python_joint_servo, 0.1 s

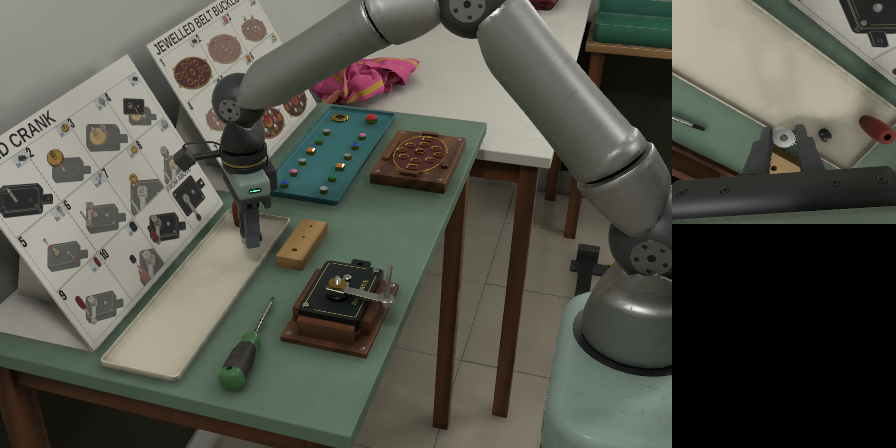R joints 6 37 7 87 -5 56 -36, 618 -11 52, 0 0 -100, 63 -78 1, 25. Torso joints 464. Camera 129 976 729, 28 -81 -52, -95 -32 -1
arm.servo_j([0.098, 0.645, 0.117, 1.523, -0.091, 0.975, -0.634])
arm.gripper.move(0.025)
torso.move(0.464)

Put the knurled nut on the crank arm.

arm.servo_j([0.143, 0.569, 0.214, 1.626, -0.142, 0.962, -0.932])
arm.gripper.move(0.000)
